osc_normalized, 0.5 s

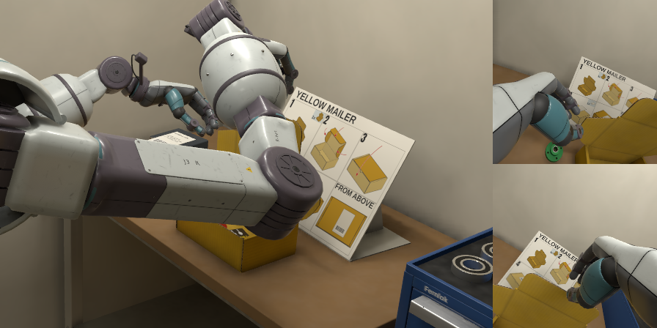R 861 104 338, 30 -1 -95, 95 -2 30, 18, tips 21 39 153, 30 77 155, 6 77 155. L 853 311 199, 20 -80 -57, -97 -24 0, 22, tips 21 -37 153, 30 -79 154, 6 -79 154. Base. Camera -324 -1127 873, 63 68 -38, 75 -65 7

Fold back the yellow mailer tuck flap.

[0.007, 0.000, -0.232, 0.000, 0.000, 0.000, 0.86, 0.003, 0.031, -0.005, 0.000, -0.024, -0.001, 0.000, -0.015, -0.003, 0.000, 0.000, 0.000, 0.000, 0.000, 0.000, 0.63, 0.000, 0.000, 0.000, 0.000, 0.000, 0.000, 0.000, 0.000, 0.000, 0.000, 0.000, 0.000]
